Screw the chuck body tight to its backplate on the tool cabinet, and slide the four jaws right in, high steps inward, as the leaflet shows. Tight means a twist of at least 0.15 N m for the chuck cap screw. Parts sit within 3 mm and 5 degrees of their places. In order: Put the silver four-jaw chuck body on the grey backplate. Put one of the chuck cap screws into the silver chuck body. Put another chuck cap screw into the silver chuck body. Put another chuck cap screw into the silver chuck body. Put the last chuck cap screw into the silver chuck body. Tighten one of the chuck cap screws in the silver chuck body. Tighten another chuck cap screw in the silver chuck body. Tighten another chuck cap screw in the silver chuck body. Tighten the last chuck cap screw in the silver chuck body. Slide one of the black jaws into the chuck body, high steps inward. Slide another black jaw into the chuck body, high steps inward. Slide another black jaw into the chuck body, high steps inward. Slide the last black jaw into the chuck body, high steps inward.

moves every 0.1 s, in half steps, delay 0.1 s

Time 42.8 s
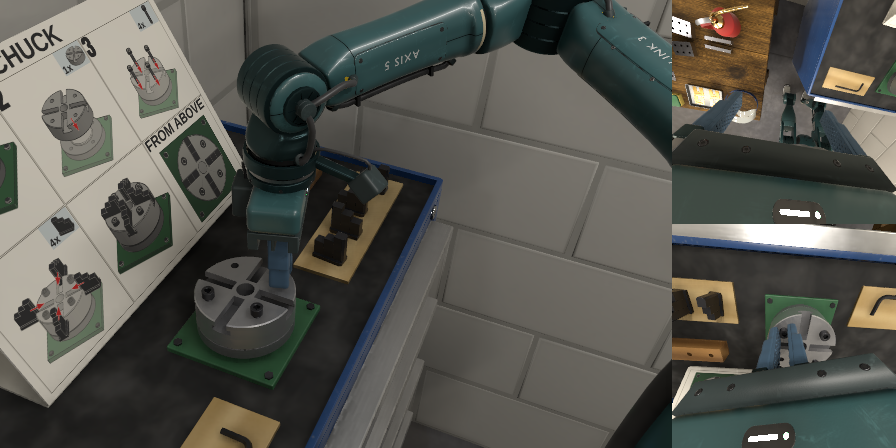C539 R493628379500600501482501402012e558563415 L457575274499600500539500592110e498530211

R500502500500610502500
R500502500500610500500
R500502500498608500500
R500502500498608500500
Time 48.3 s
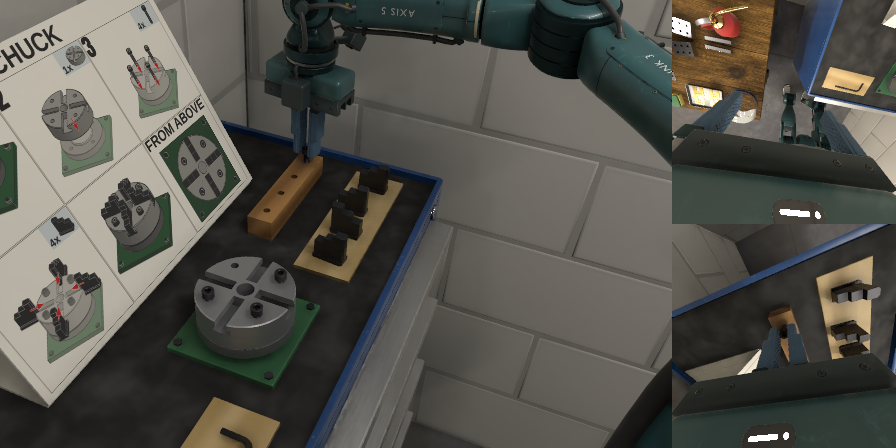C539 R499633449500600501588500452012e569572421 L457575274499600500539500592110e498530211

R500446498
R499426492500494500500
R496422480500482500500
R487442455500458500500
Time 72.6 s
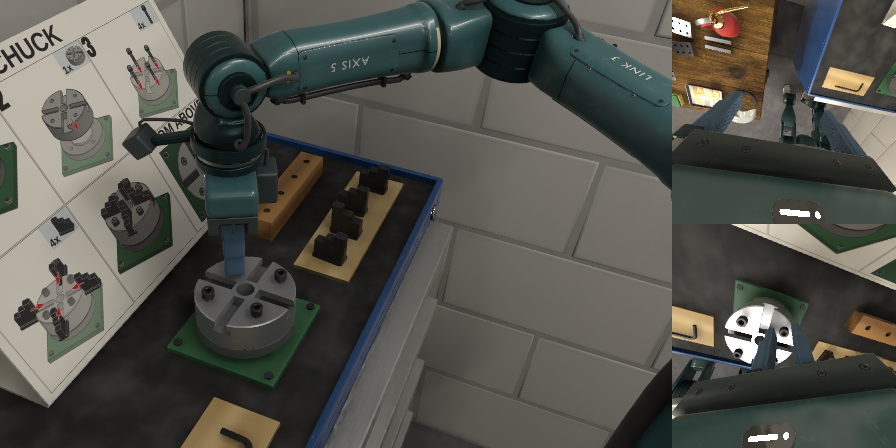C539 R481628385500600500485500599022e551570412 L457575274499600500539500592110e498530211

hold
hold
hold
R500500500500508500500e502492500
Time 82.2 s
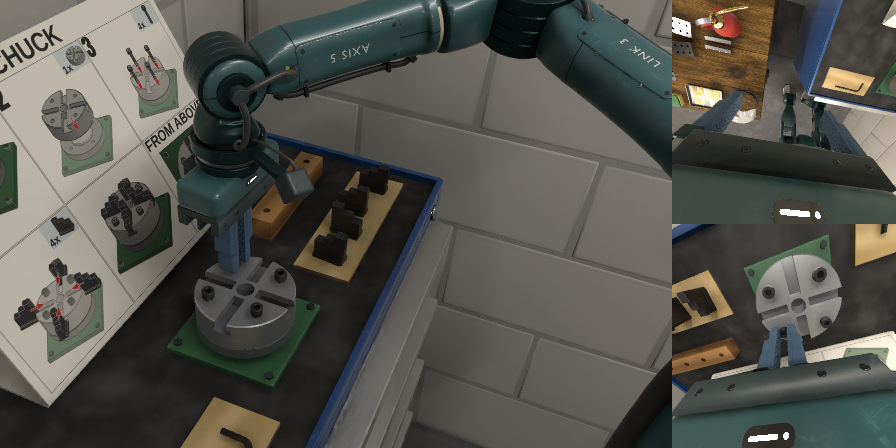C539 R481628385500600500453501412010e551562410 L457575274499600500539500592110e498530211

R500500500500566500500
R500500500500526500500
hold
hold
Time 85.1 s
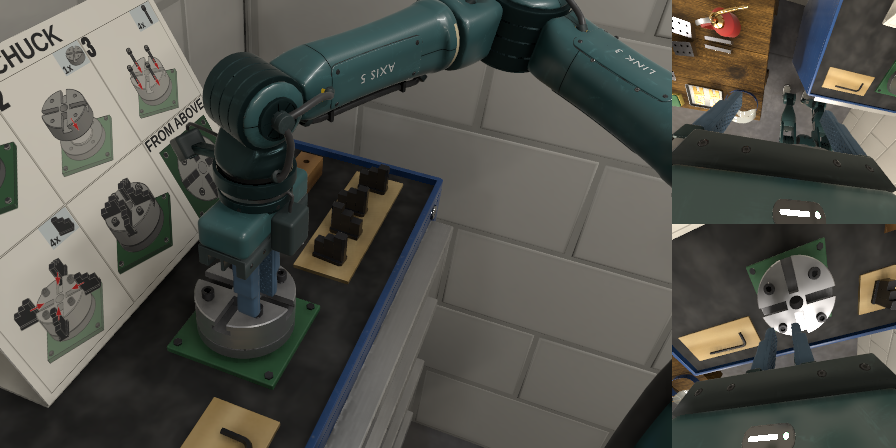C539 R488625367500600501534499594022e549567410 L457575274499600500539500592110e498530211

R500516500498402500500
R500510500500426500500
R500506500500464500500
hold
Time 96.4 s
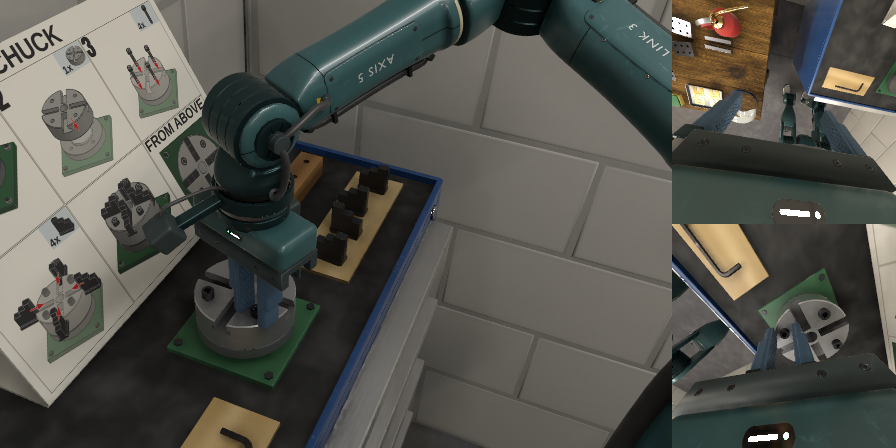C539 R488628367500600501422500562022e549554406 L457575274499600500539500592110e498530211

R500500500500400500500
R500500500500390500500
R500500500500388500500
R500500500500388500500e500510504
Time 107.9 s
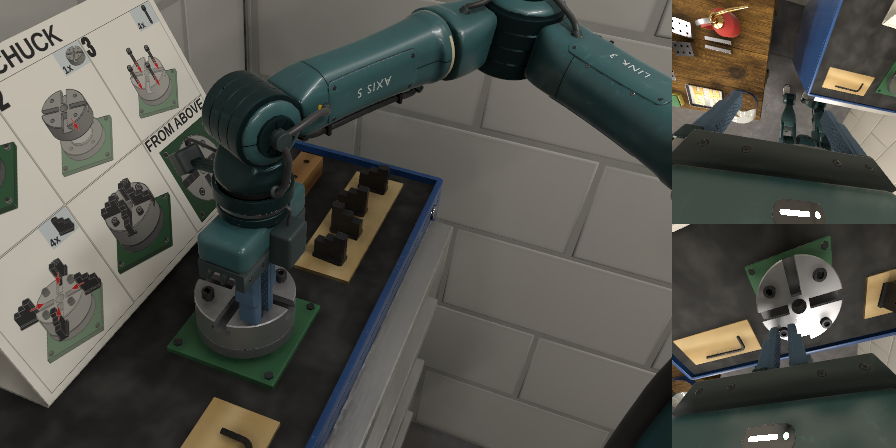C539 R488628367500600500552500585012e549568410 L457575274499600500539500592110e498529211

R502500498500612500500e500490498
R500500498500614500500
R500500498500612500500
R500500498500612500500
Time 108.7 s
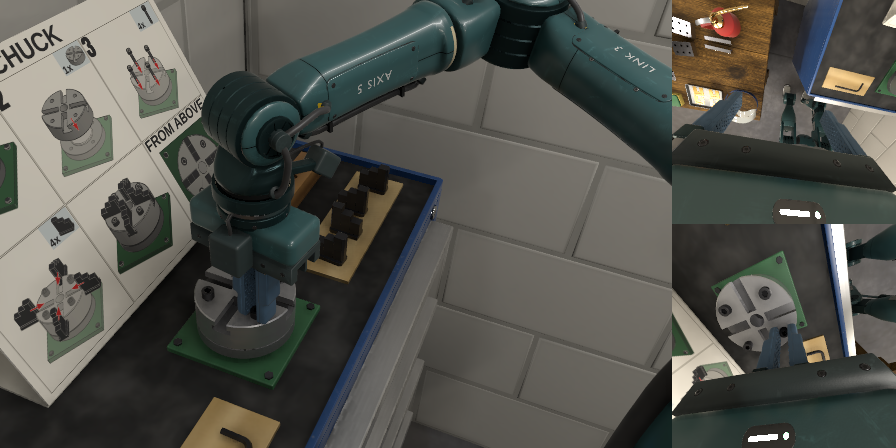C539 R488628367501600501580500440012e549565410 L457575274499600500539500592110e498530211

R500500500500614500500
R502500500500614500500
R502500500500614500500e502486498
R502500500500590500500
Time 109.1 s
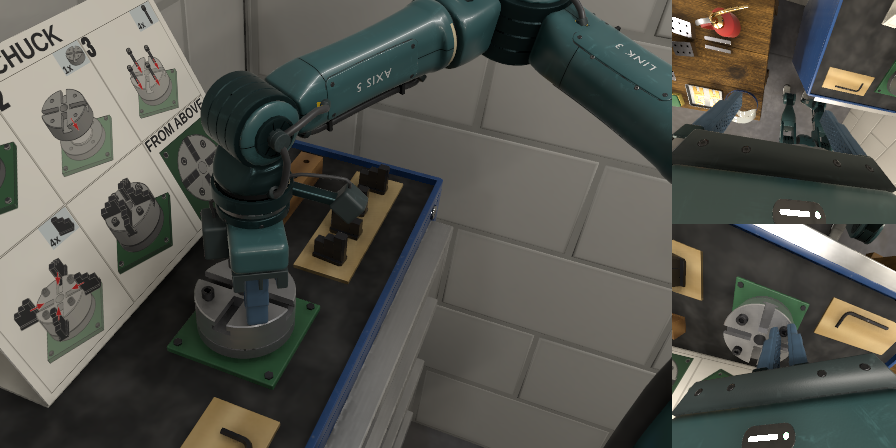C539 R488628367501600501509500400012e549564409 L457575274499600500539500592110e498530211

R500500500500544500500
hold
hold
R500500500500546500500
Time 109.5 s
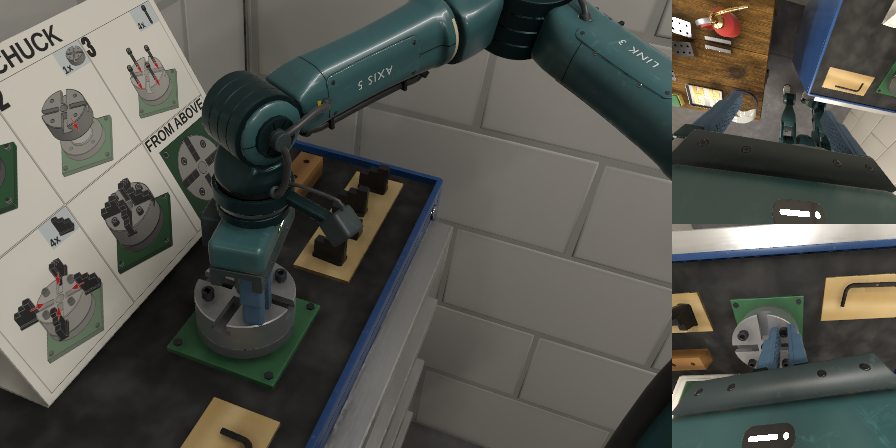C539 R488628367501600500480501402012e549562409 L457575274499600500539500592110e498530211

R500500500500584500500
R500500500500564500500
R500500500500524500500
hold
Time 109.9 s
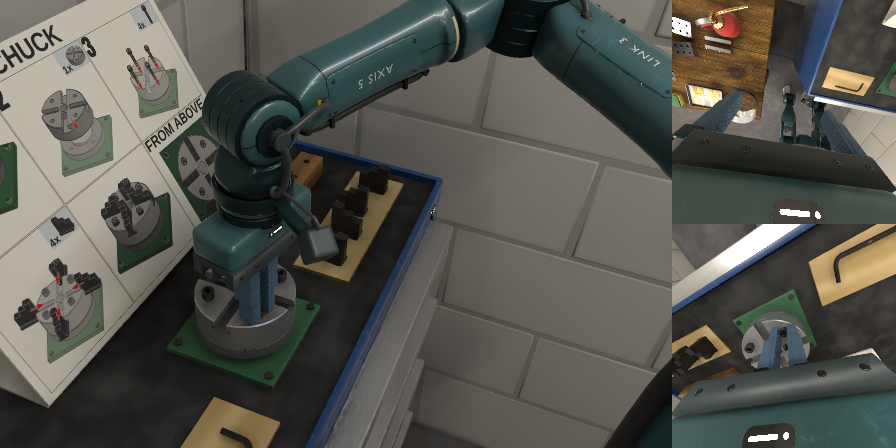C539 R488628367501600500442500418011e549561409 L457575274499600500539500592110e498530211

hold
R500500500500546500500
R500502500500592500500e499484494
R500502500502612500500
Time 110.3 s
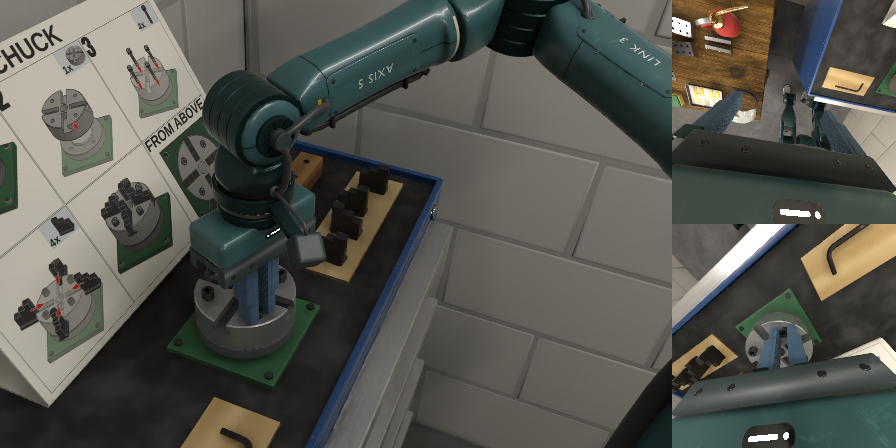C539 R488628367500600500425500433011e549561409 L457575274499600500539500592110e498530211

R500502500502606500514
R500500500500566500510
R500500500500524500500
hold
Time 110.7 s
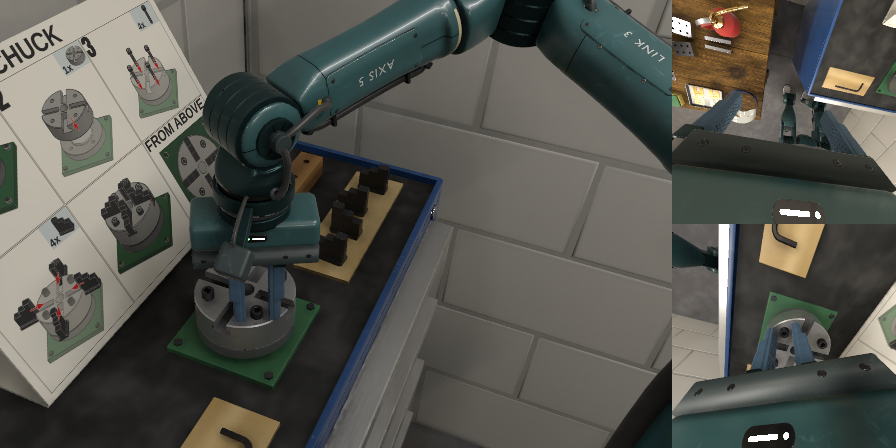C539 R488628367500600501401500487022e549558408 L457575274499600500539500592110e498530211

R500500500500500500500
hold
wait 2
R500492500500456500500
R500484500500410500500
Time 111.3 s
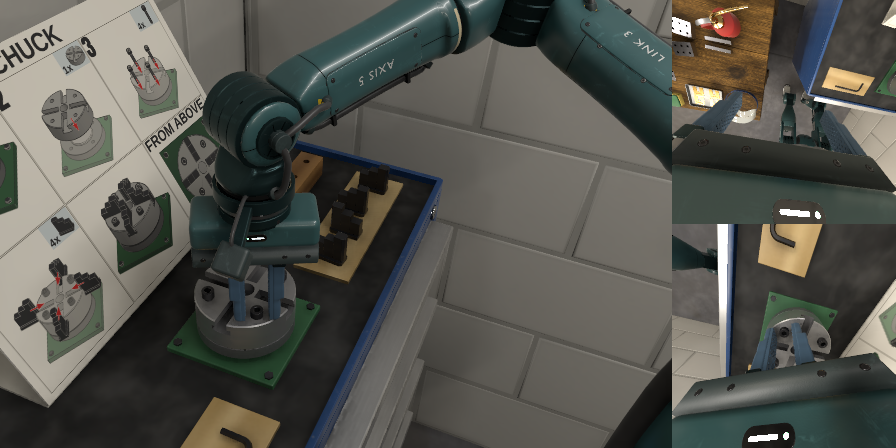C539 R488628367500600501401500488022e549558408 L457575274499600500539500592110e498530212

R500480500500392500500
R498480500500390500500
R494486503500392500500e498502500
R490490503500390500500
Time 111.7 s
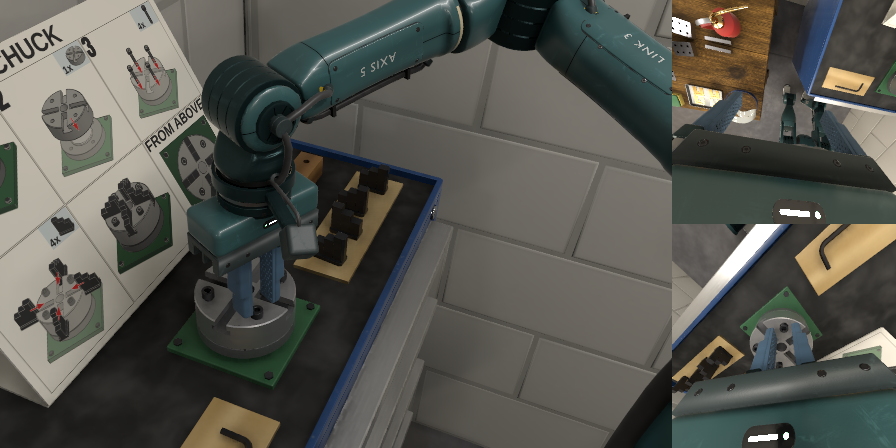C539 R488624367500600501434501425022e549559408 L457575274499600500539500592110e498530212

R486494505500390500500
R484498506500390500500
R483500508500390500500
R483502508500390500500
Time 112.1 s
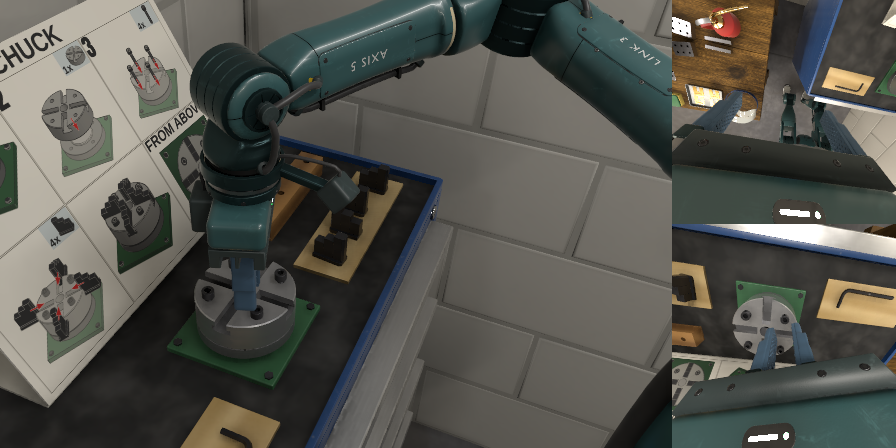C539 R485623368500600500509500400022e548561408 L457575274499600500539500592110e498529211

R480500506500390500500e489508493
R481500508500390500500e491504493
R481500508500390500500
R483500508500390500500
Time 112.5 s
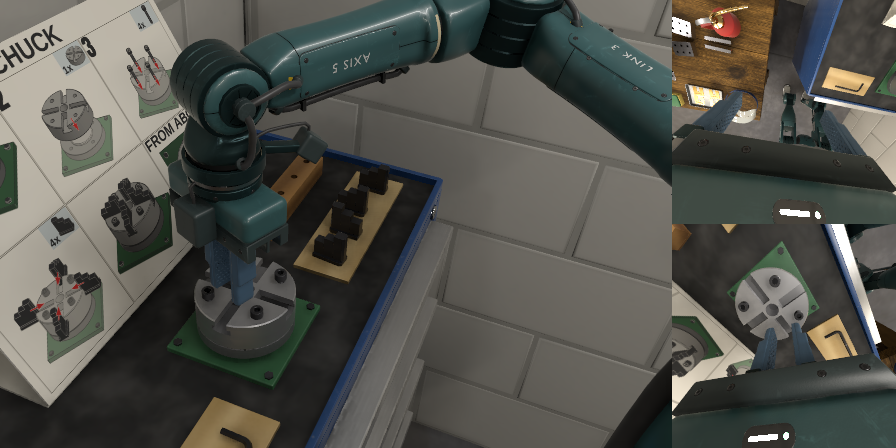C539 R481623369500600500578500438022e546564407 L457575274499600500539500592110e498530211

R482500506500390500500
R483500508500390500500
R484502506500392500500
R486504505500390500500e493504495
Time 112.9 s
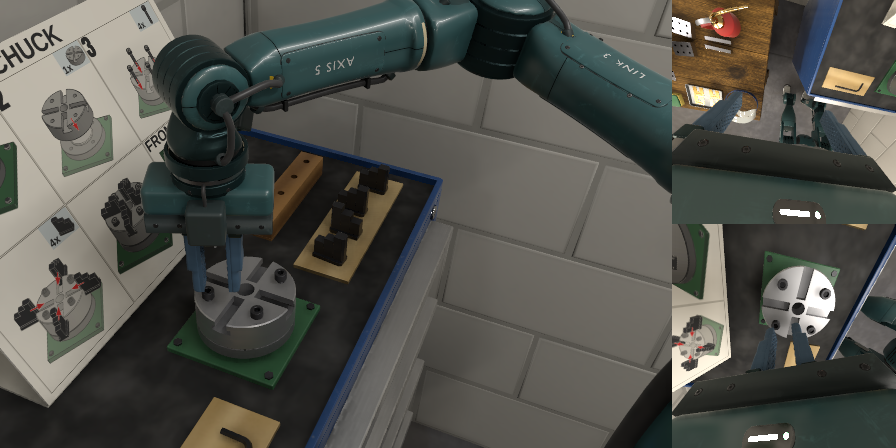C539 R478623371501600501599499514022e544566406 L457575274499600500539500592110e498530212

R490508503500390500500
R494510503500390500500
R498514502500390500500
R500516500498392500500
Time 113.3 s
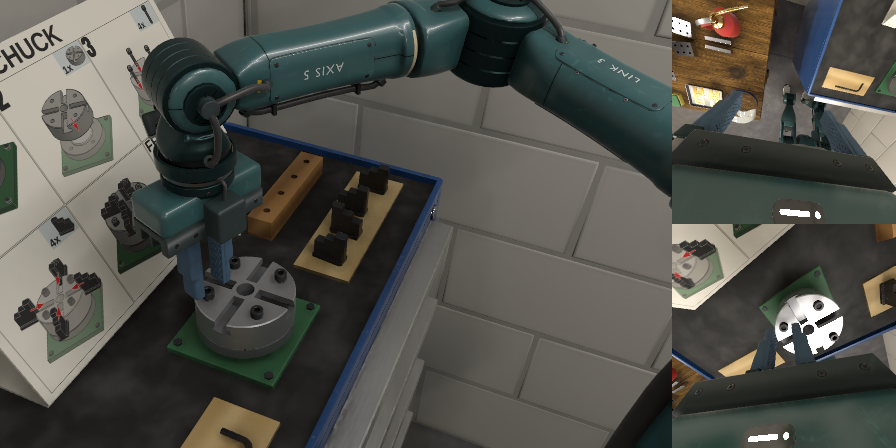C539 R475624372501600501558499582022e542568405 L457575274499600500539500592110e498530212

R500516500500396500500
R500512500500410500500
R500508500500444500500
hold
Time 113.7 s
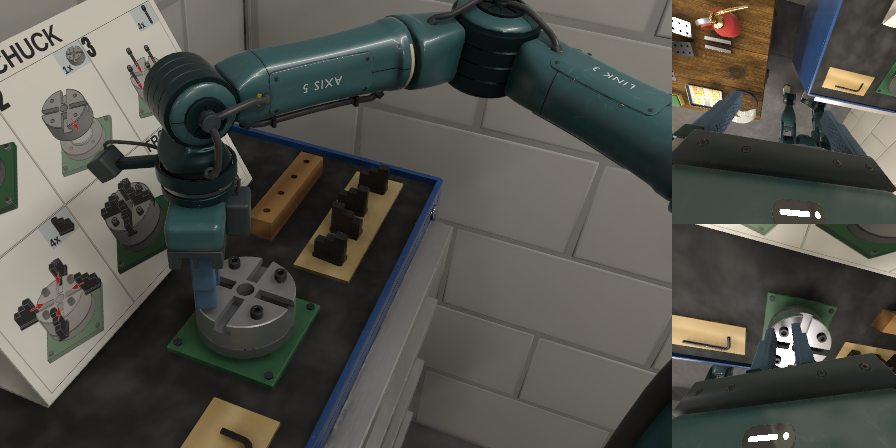C539 R475628372501600500487500599022e542571405 L457575274499600500539500592110e498530212

hold
R500498500500500500500
hold
R500500500
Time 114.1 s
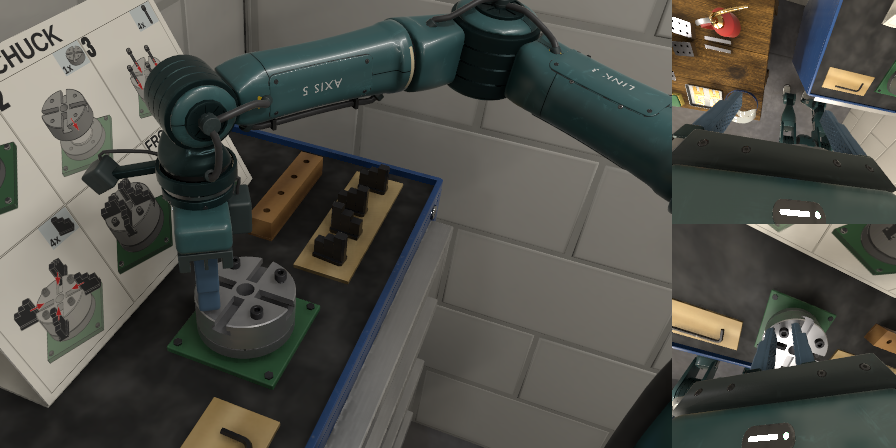C539 R475628372500600500478500598022e542572406 L457575274499600500539500592110e498530211

hold
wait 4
R500502500500500500478
hold
hold
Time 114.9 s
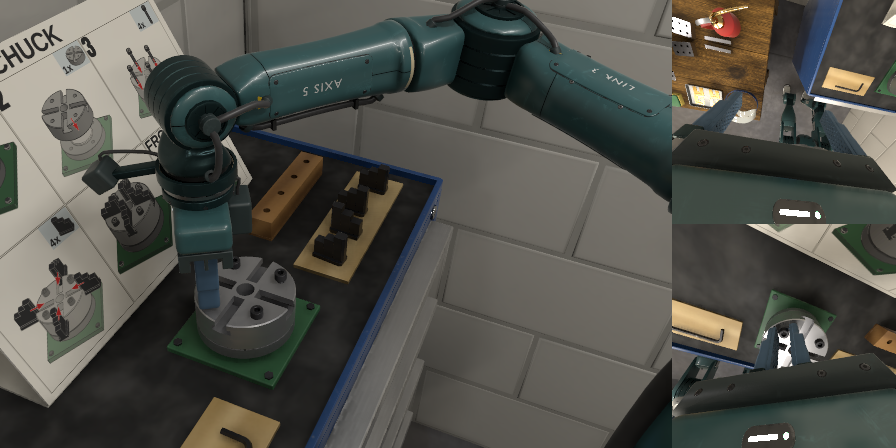C539 R475628372500600500478500598013e542572406 L457575274499600500539500592110e498530211

hold
R502500500500524500500e500494500
R500500500500568500500
R500500500500600500500
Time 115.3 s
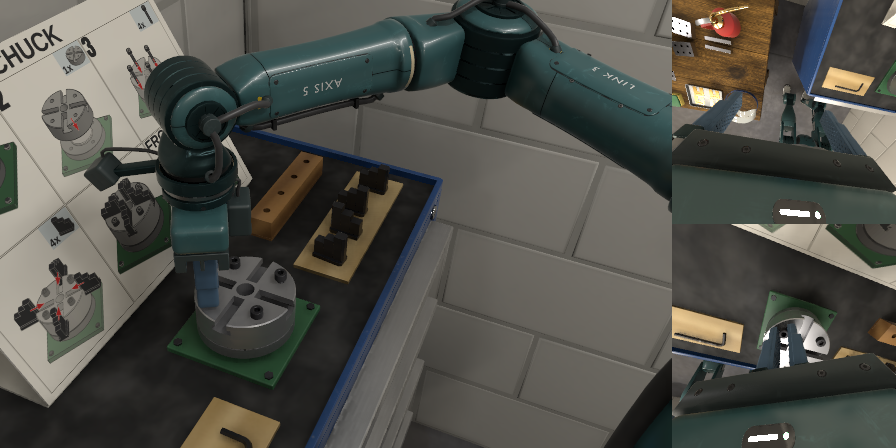C539 R475628372500600500491500600012e542571406 L457575274499600500539500592110e498530211

R500500500500612500500
R500500500500612500500e502490500
R500500500500612500500
R500500500500612500500
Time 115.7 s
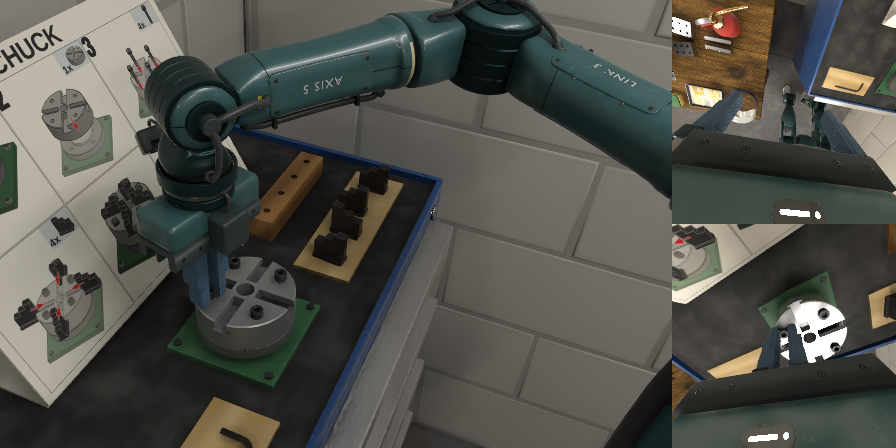C539 R475628372500600500566500575012e542570405 L457575274499600500539500592110e498529211

R502500500500612500500
R502500500500612500500
R502500500500612500500
R502500500500612500500e500488498
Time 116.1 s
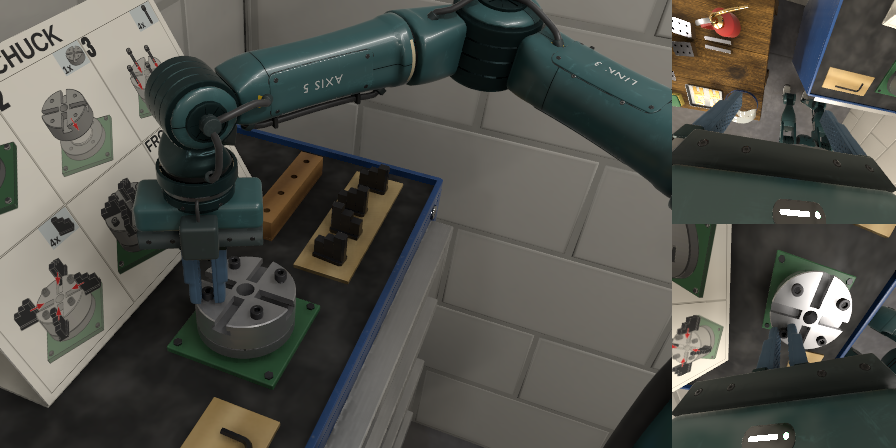C539 R475628372500600500600500502012e543569405 L457575274499600500539500592110e498530211

R502500500500610500500
R502500500500612500500
R502500500500612500500
R502500500500610500500
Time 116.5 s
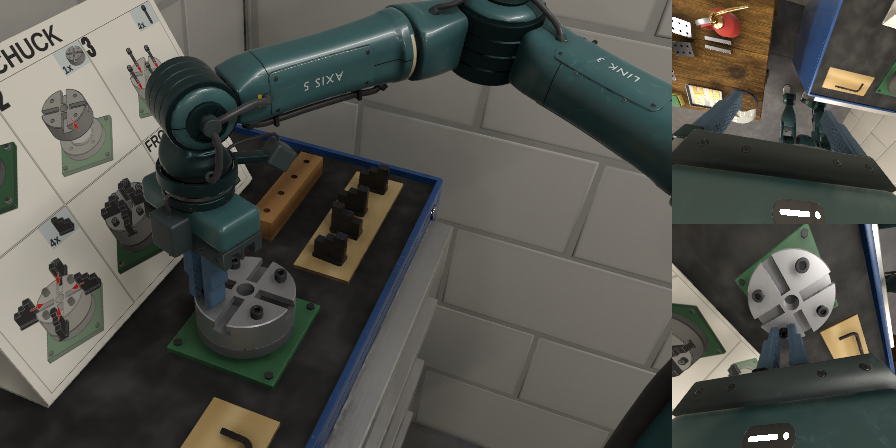C539 R475628372500600500569500427012e543567405 L457575274499600500539500592110e498530211

R502500500500610500500
R502500500500612500500
R502500500500612498500e500486496
R502500500500610498500
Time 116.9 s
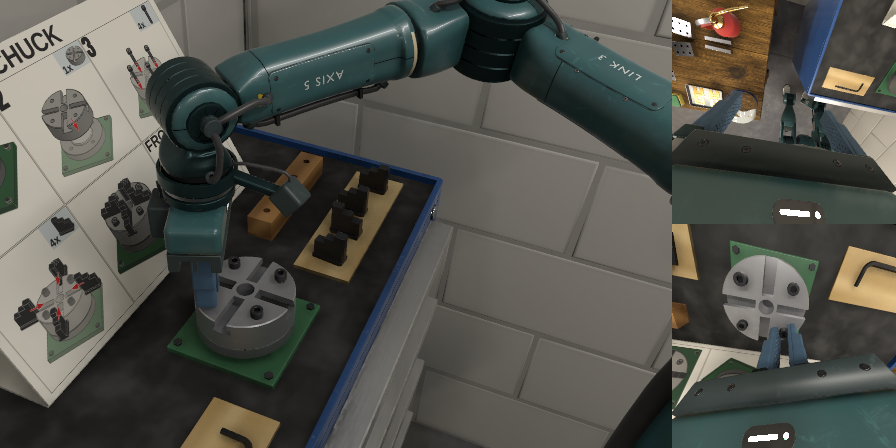C539 R475628372500600501494501400012e543566405 L457575274499600500539500592110e498530211

R502500500500612500500
R502500500500612500500
R502500500500612500500
R502500500500612500500
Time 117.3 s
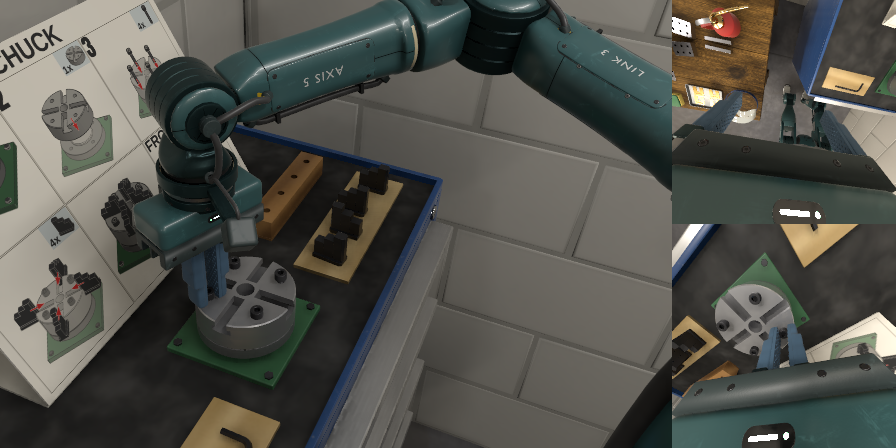C539 R475628372500600501423500437012e543564404 L457575274499600500539500592110e498529211

R502500498498612500500
R502500498498610500500e502482496
R502500498500610500500
R502500498500610498500
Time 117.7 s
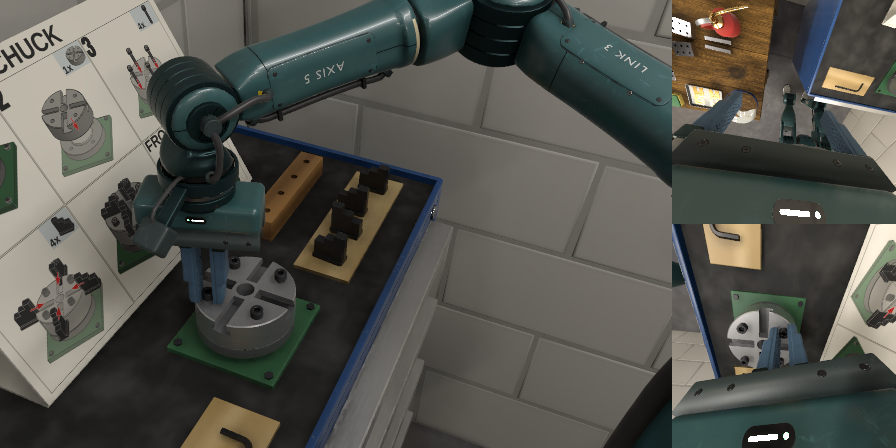C539 R475628372500600500401500514012e543562404 L457575274499600500539500592110e498529211

R502500498498612498500
R502500498500588500514
R502500498500542500510
hold
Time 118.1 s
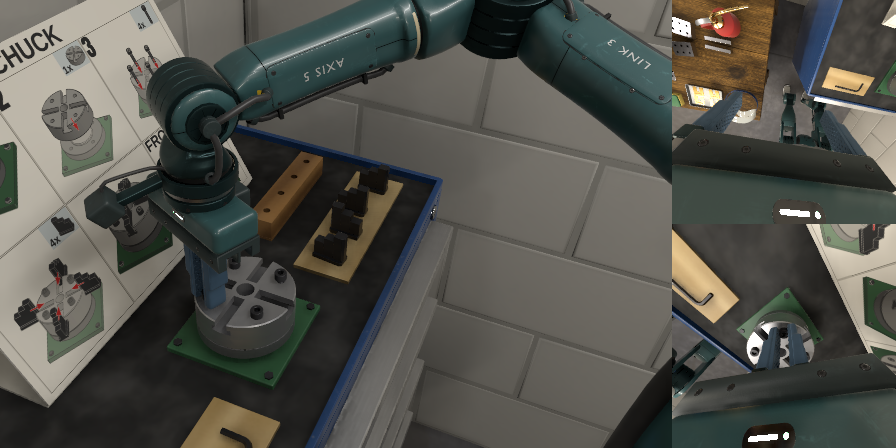C539 R476628372500600501433499574017e543559403 L457575274499600500539500592110e498529211

hold
R498500502500476500500
R498500502500432500500
R500500500500400500500
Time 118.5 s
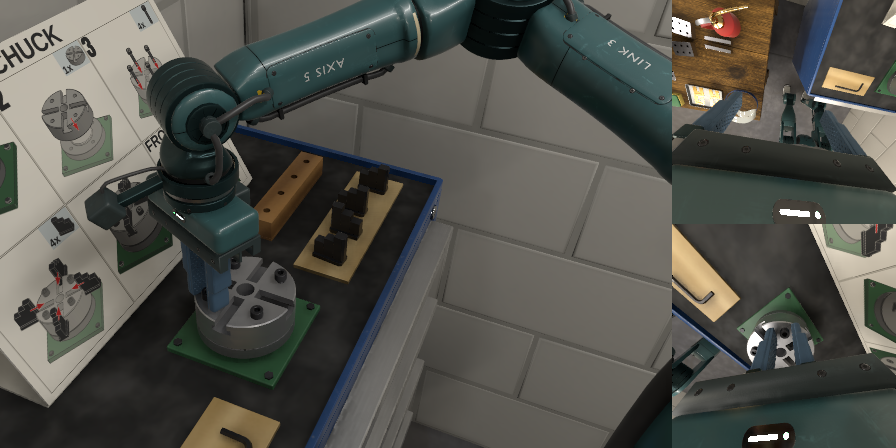C539 R475628372500600501424500565022e543559403 L457575274499600500539500592110e498529211

R500500500500390500500
R500500500500386500500
R500498500500386500500
R500500500500388500500
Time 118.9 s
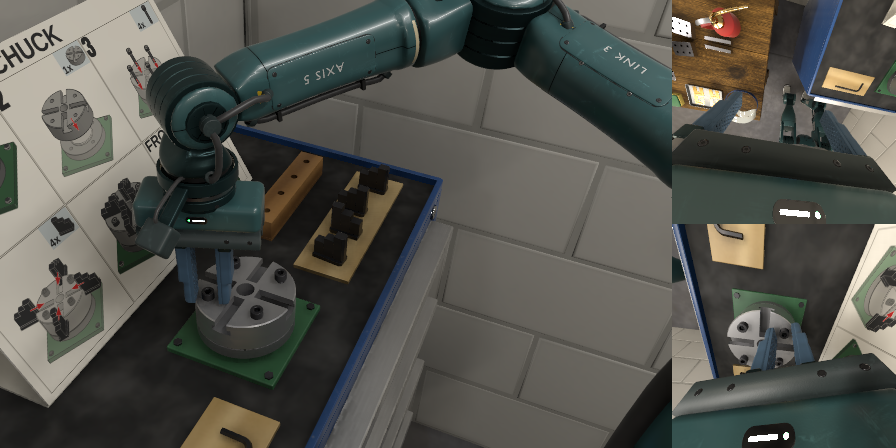C539 R476628372500600500401500490022e543562404 L457575274499600500539500592110e498529211

R500500500500388500500e498506500
R500500500500388500500
R500500500500388502500
R500500500500388502500
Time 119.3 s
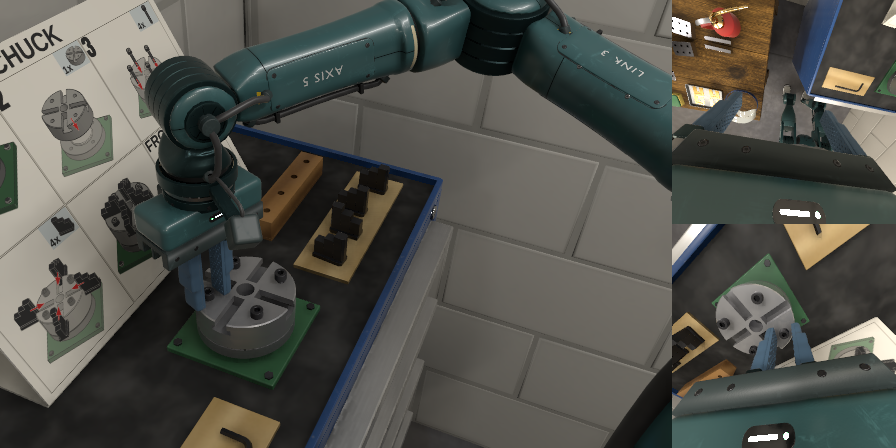C539 R476628372500600500441500420022e543564404 L457575274499600500539500592110e498530211

R500500500500388500500
R500500500500388500500
R500500500500388500500e500502500
R500500500500388500500
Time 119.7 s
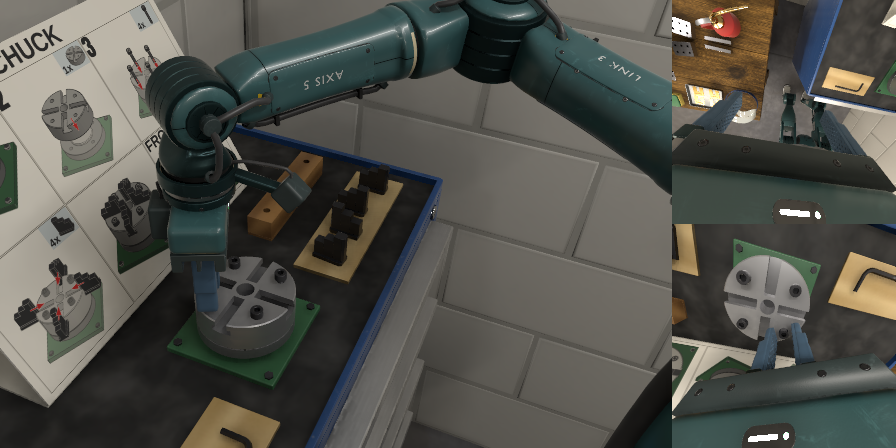C539 R476628372500600500519500402022e543567405 L457575274499600500539500592110e498530211

R500500500500388500500
R500500500500388500500
R500500502500388502500
R500500500500388500500
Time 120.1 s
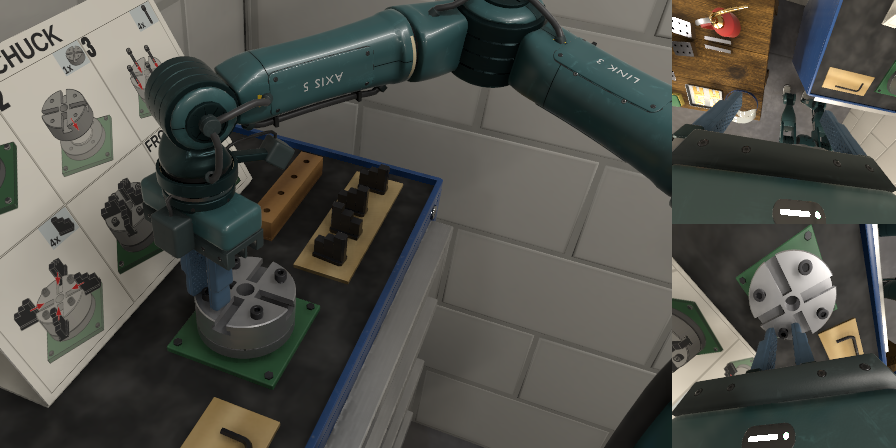C539 R475628372500600500585500448022e543568405 L457575274499600500539500592110e498530211

R500500500500388500500
R500500500500388500500e500500500
R500500500500388500500
R500498500500388500500
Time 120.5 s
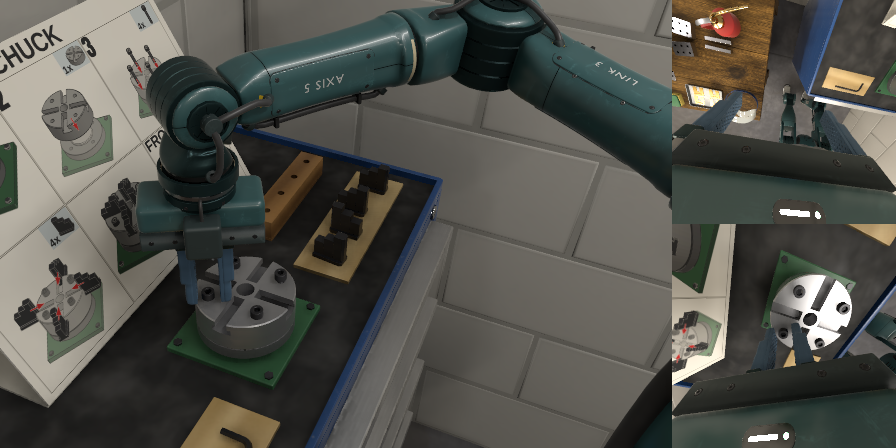C539 R476628372500600500596500528022e543569405 L457575274499600500539500592110e498530211

R500500500500388500500
R500500500500390500500
R500500500500388500500
R500500500500388500500
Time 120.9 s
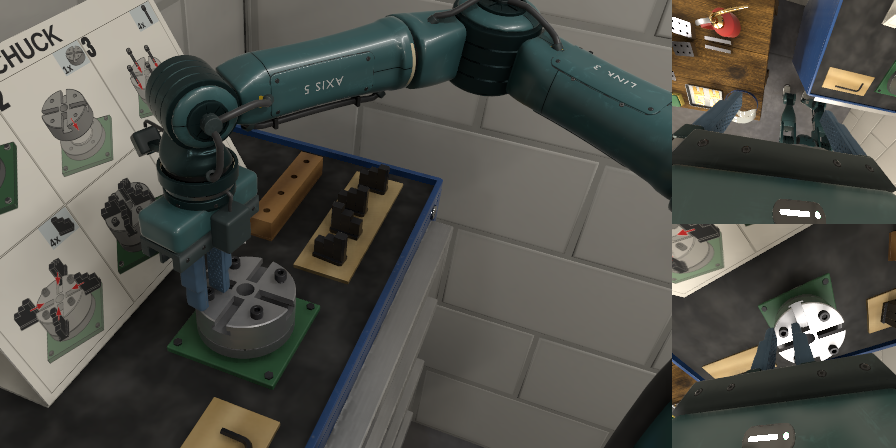C539 R476628372500600500545500590022e543571406 L457575274499600500539500592110e498530211

R500500500500388500500e500500500
R500500500500414500500
R500500500500456500500
R500500500
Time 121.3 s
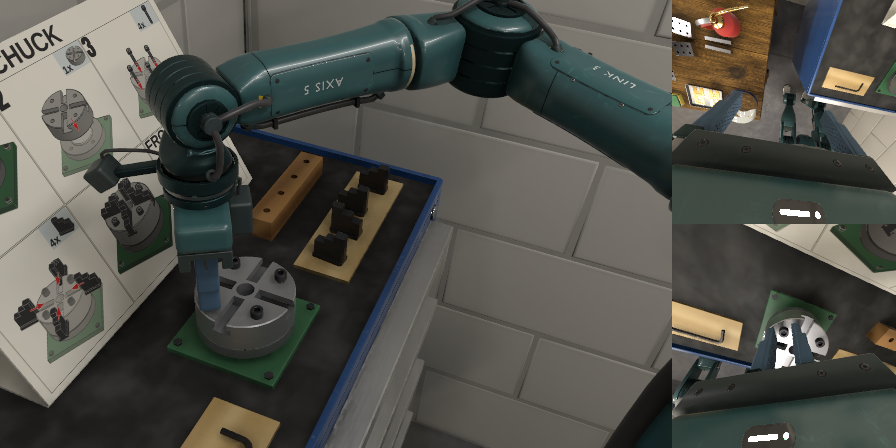C539 R476628372500600500477500597022e543571406 L457575274499600500539500592110e498529211

hold
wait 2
R500500500500500500478
hold
hold
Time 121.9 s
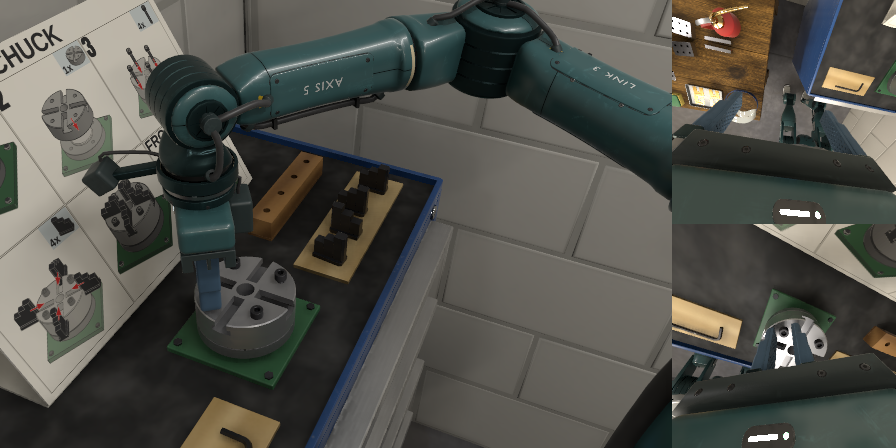C539 R476628372501600500475500597017e543571406 L457575274499600500539500592110e498529211

hold
R500500500500508500500
R500500500500546502500
R498500498500588502500
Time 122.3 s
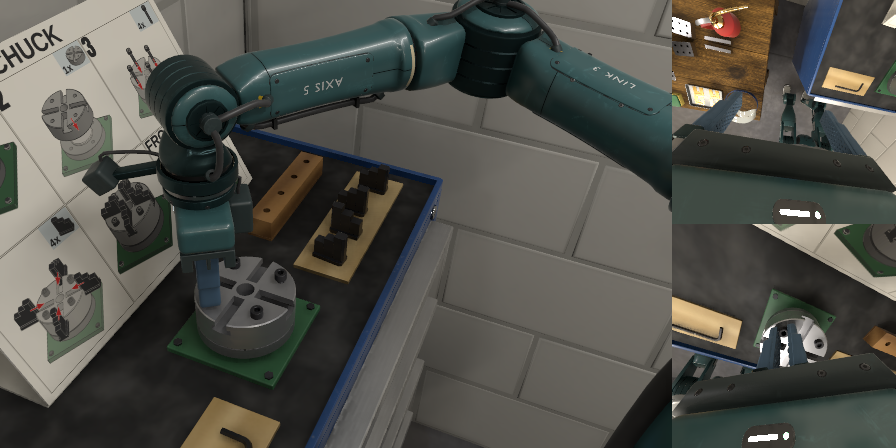C539 R476628372500600500477500597012e543571406 L457575274499600500539500592110e498529211

R498500498500608500500
R498500500500610500500
R498500500500612500500e500490498
R498500500500612500500
